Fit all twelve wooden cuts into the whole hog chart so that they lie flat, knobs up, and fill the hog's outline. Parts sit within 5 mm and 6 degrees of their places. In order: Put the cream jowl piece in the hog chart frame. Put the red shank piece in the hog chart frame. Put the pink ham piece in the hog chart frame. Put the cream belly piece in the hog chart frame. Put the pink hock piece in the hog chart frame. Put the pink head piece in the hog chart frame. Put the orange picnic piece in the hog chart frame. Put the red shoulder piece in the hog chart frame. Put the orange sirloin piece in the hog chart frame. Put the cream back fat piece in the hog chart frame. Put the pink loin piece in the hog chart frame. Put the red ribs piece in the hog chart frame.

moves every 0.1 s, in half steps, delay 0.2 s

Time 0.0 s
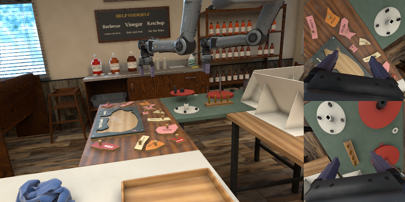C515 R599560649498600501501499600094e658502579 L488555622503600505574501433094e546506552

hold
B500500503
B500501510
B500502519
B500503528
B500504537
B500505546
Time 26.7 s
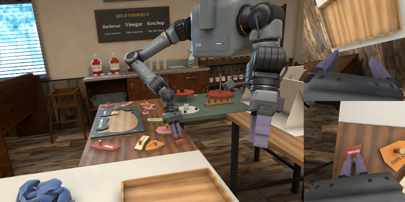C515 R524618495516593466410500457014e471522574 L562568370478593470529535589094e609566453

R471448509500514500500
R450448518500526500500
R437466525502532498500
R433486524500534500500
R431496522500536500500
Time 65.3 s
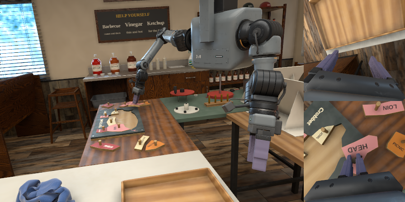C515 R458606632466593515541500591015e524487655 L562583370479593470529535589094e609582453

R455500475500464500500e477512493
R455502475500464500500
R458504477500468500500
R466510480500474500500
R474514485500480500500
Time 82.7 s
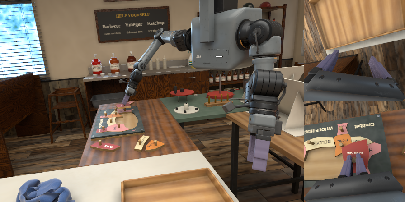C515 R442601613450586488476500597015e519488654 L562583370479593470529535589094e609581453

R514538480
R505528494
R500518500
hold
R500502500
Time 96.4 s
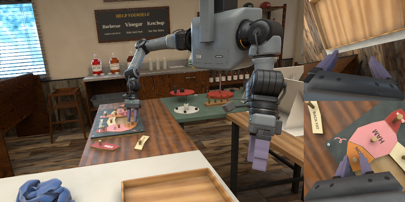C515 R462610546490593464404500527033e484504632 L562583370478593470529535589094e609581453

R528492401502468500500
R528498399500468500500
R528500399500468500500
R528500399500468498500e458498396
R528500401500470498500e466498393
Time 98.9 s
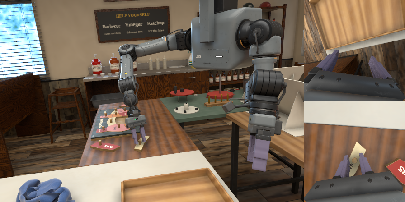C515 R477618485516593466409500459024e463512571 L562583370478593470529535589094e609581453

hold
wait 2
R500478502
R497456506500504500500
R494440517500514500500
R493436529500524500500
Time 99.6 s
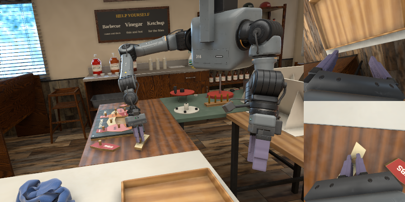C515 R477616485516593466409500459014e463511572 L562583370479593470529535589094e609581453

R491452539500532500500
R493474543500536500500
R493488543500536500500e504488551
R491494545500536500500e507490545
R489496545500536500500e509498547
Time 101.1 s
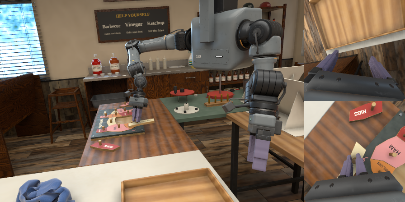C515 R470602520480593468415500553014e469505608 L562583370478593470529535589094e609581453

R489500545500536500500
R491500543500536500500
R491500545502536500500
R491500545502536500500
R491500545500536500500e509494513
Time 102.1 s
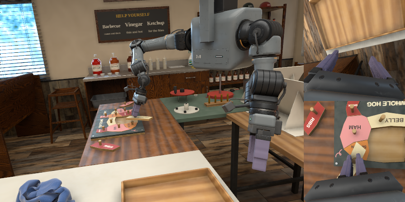C515 R465602546464593488470500595014e476504620 L562583370478593470529535589094e609581453

R491500543500536500500
R491500545500536500500
R491500547500536500500
R491500547500536500500
R493500545502536500500
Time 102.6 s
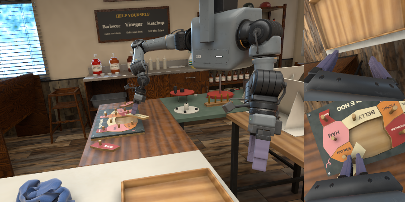C515 R463602559463593501505500600014e478504624 L562583370478593470529535589094e609581453

R493500545502536500500
R491500545500536500500
R491500545500536500500
R493502547500536500500
R493506545500536500500
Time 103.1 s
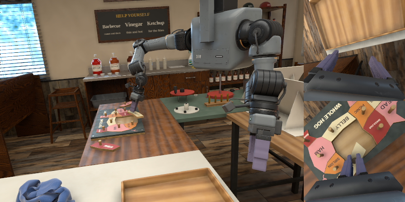C515 R461602572465593514539500592014e480504627 L562583370478593470529535589094e609581453

R493512543500534500500
R494524536500528500500
R495532526500520500500
R497530512500510500500e493502489
R500524504
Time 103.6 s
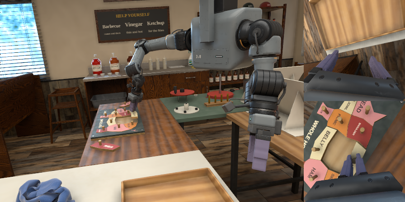C515 R459605583471593524564500577014e483504630 L562583370478593470529535589094e609581453

R500512500500500500500
R502506500
hold
hold
hold
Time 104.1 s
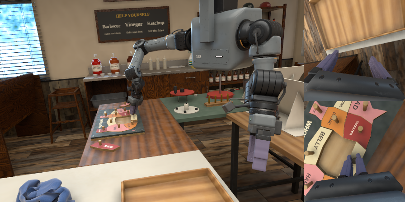C515 R459611585472593525567500574014e482505628 L562583370479593470529535589094e609581453

R498502500
R498506502
R500512502
R500516500
R502516498
R506512499
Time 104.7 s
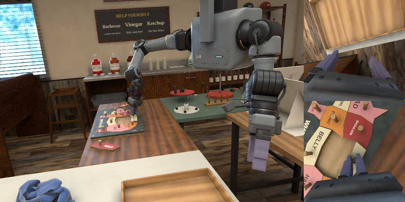C515 R459613585472593525567500574014e481505628 L562583370478593470529535589094e609581453

hold
R502502500
hold
hold
R500500500500500500518
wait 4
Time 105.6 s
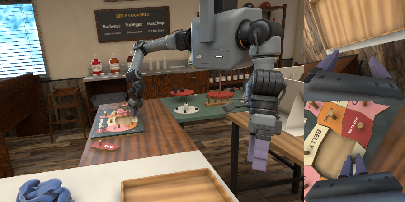C515 R460615585472593525567500574014e481506627 L562583370478593470529535589094e609581453

hold
hold
hold
R500480500
R499458506
R490452533500498500500
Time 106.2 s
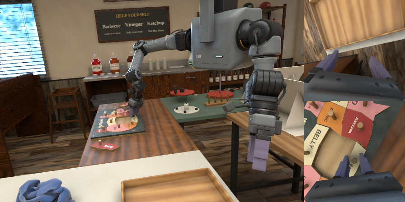C515 R460615585472593525567500574032e481506627 L562583370478593470529535589094e609581453

R481456564502498500500
R474472586502498500500
R471492595502496502500
R470500599502496502500
R470500599502496502500
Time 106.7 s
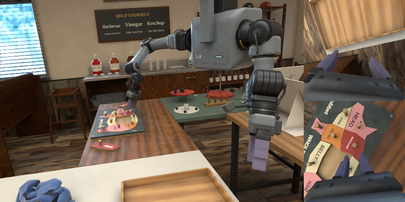C515 R455604600472593525566500575032e494503640 L562583370478593470529535589094e609581453

R470498599500496502500e578498541
R469498597500496502500e567500532
R471500597500496502500e554496520
R471500597502496502500e544498517
R471500597502496502500e533496512
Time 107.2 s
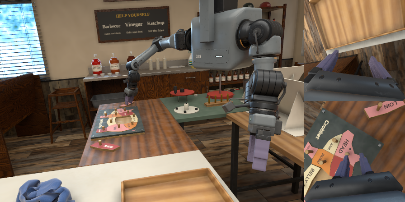C515 R447604627469592525563500578032e514501653 L562583370478593470529535589094e609581453

R471500597502496502500e525498509
R470498599502496502500e517498506
R470500599500496502500e508496503
R469500597500496502500e498498500
R469504591502496502500e489502495
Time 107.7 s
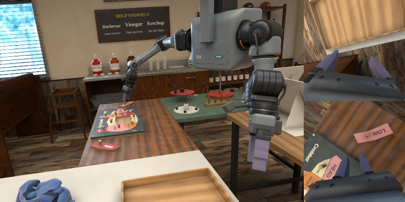C515 R439604655467591525560500580032e523500656 L562583370478593470529535589094e609582453

R477514576e481502494
R483522558502498500500e477504491
R490524533
R497520512
R500514500
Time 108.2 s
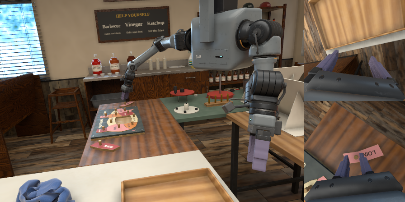C515 R433608677466591524558500582032e518501654 L562583370479593470529535589094e609582453

R500506498
R500502500
hold
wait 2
R500516500
R500530500
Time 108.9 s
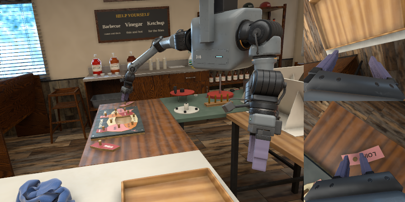C515 R433610677466591525558500582032e516502653 L562583370478593470529535589094e609582452

R500532498500500502500
R500526500500500502468
R500516502
R500508500e489494495
hold
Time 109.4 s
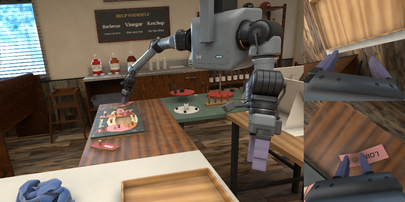C515 R433617677465591524558500582032e512503652 L562583370479593470529535589094e609582452

hold
hold
hold
hold
hold
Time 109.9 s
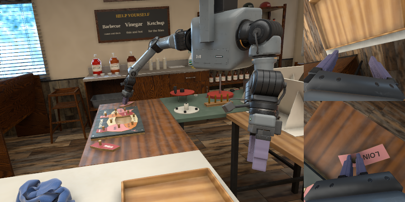C515 R433618677465590524558500582015e510502651 L562583370479593470529535589094e609581453

R500478500
R501454494500498500500
R505436474500494500500
R508430451500490500500
R513450423500486498500e541488515
R517478401500482498500e525496509
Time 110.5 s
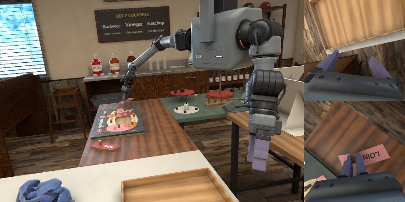C515 R433607673464590523555500583015e517500654 L562583370478593470529535589094e609581453

R519494391498480500500e513496506
R519500391498480500500e504498502
R518500393500482500500e496502500
R519502391500480500500e490504497
R519502391500480500500
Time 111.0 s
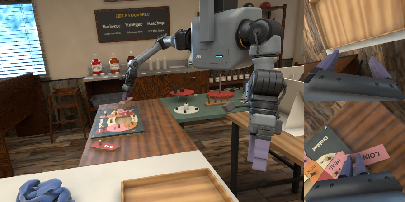C515 R438602645461591517540500592015e524497656 L562583370479593470529535589094e609581453

R518500393500480500500
R518500393498480500500
R518500393498480500500
R518500393500480500500
R519500391500480500500
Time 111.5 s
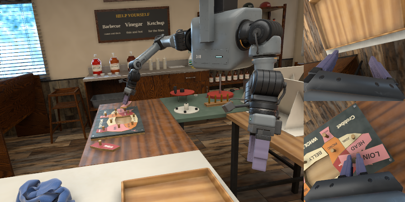C515 R443602615458590509521500598015e518498654 L562583370479593470529535589094e609581453

R519500391500480500500
R518500393500480498500
R518502393500480498500
R518508397500482500500
R515524419500486500500
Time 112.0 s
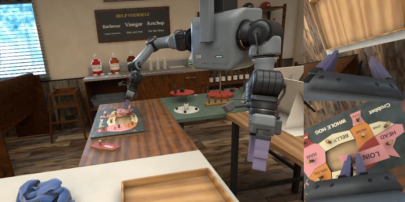C515 R448602585458591501502500600015e503500647 L562583370479593470529535589094e609581453

R510536445500490500500
R505536474
R501526494e485502488
R500514502
hold
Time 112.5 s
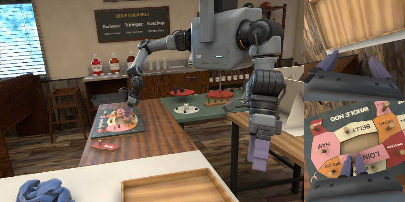C515 R450609569458591497492500600015e489506636 L562583370479593470529535589094e609581453

R502502500
hold
hold
hold
R498502500
R498506500
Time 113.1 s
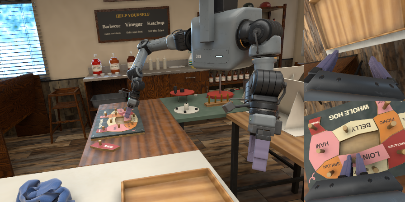C515 R450611569458591497492500600015e488505635 L562583370478593470529535589094e609581453

R500512500
R500516500
R502516500
R504512500
R504506498
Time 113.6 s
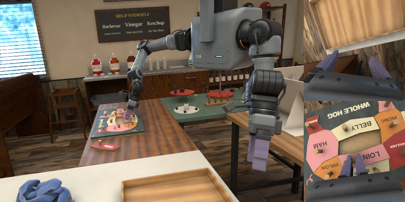C515 R450614569458591497492500600015e487506634 L562583370478593470529535589094e609581453

R502502500
hold
hold
R500502500500500500517
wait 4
R500500500
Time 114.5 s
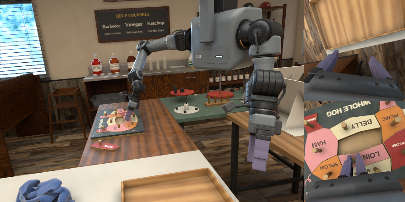C515 R451615569458591497492500600015e487507634 L562583370478593470529535589094e609581453

hold
hold
R500480500500496500500
R498460496500492500500
R489452471500486500500
R481456441500482500500
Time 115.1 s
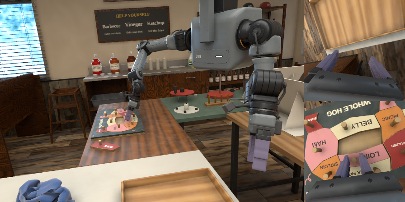C515 R451613569458591496491500600032e488506635 L562583370478593470529535589094e609581453

R471470416500478500500
R469490406500476498500e445504435
R469498404500476500500e446502427
R469498404500474500500
R471500404500474500500
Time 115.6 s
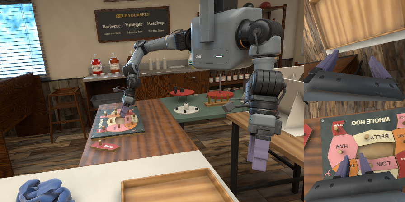C515 R445604552460591489473500596032e480505626 L562583370479593470529535589094e609581453

R471500404500476500500
R471500404500476500500
R469500404498474500500
R469500406498474500500e476502425
R469498406500476500500e479500423
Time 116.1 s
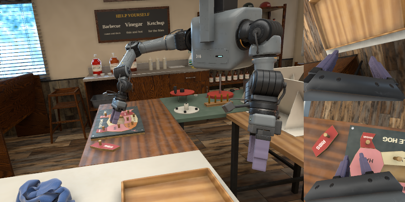C515 R436604525463591480451500587032e468507606 L562583370479593470529535589094e609581453

R471500406500476502500e483502418
R472506410500476502500
R476514429500480500500
R482522448498486500500
R491524471498492500500
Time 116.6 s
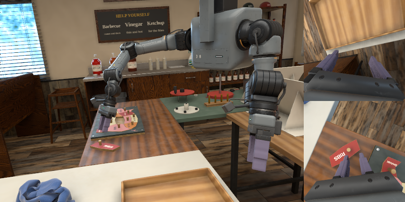C515 R427605499469591471431500573032e463508584 L562583370479593470529535589094e609581453

R499520490500494500500
R500512500
R500506502
hold
hold
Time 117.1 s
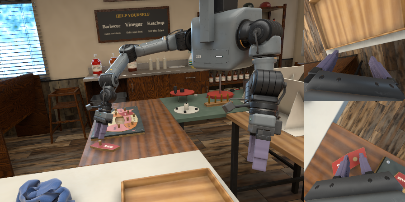C515 R424610491472591468425500567032e463511576 L562583370479593470529535589094e609581453

R500516500
R500530500
R502532498
R500526500500502500469
R498518502
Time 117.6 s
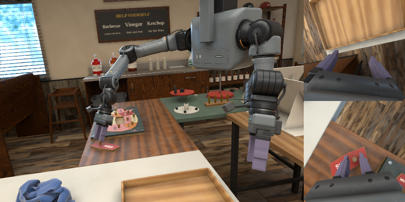C515 R424614491472591468425500567032e463513575 L562583370478593470529535589094e609581453

R498508500
hold
hold
hold
hold
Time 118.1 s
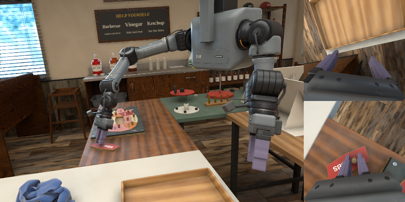C515 R424618491472591469426500567022e463516574 L562583370478593470529535589094e609581453

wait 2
R502480502
R501458506
R500436520500506500500
R503430543500514500500
R508448569500522500500
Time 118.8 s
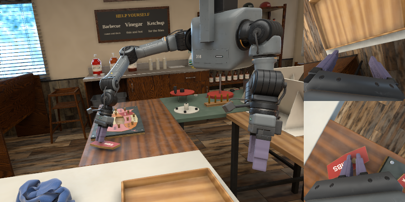C515 R425613492472591469426500567014e463513576 L562583370478593470529535589094e609581453

R510474592500526500500
R511490600500530500500e513484580
R510498602500532498500
R510500602500532498500
R512502602500530500500
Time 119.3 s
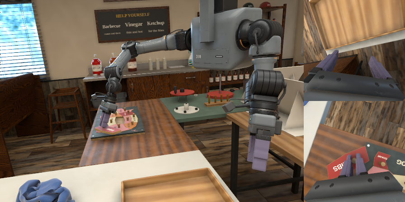C515 R427602512465590475442500582014e465506595 L562583370478593470529535589094e609581453

R512502602500530500500
R512502604500532500500
R510500602500532500500
R512500602500532498500
R512500602500532498500
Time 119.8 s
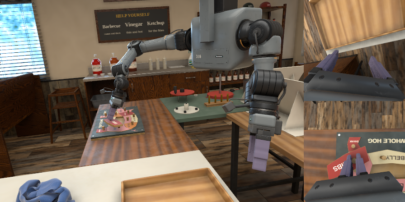C515 R431602541459590486469501595014e473505616 L562583370478593470529535589094e609581453

R510500602502532500500
R510504602502530500500
R511510596500528500500
R508526571500522500500
R505538545500514500500
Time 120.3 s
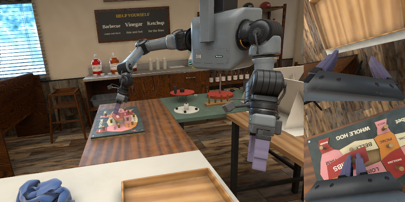C515 R434602569458591500500500600014e485504633 L562583370478593470529535589094e609581453

R502534520
R501522506500502500500
R500512500
hold
hold
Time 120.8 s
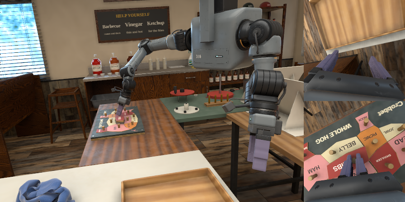C515 R436610581458591505512500599014e489505636 L562583370478593470529535589094e609581453

R500500500
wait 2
R502504500
R502506498
R500508498
R500508500
R500510500
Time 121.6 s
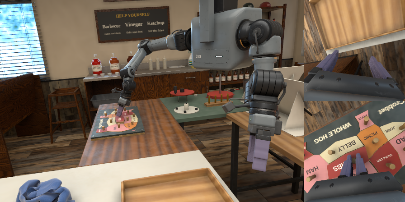C515 R436611581458591505512500599014e489505636 L562583370479593470529535589094e609581453

R500510500
R500510500
R500510500
R500506500
hold
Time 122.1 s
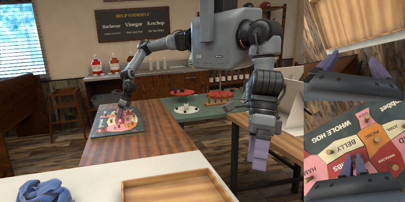C515 R436614580458591505512500599014e488506635 L562583370478593470529535589094e609581453

hold
R500500500500500500518
hold
hold
hold
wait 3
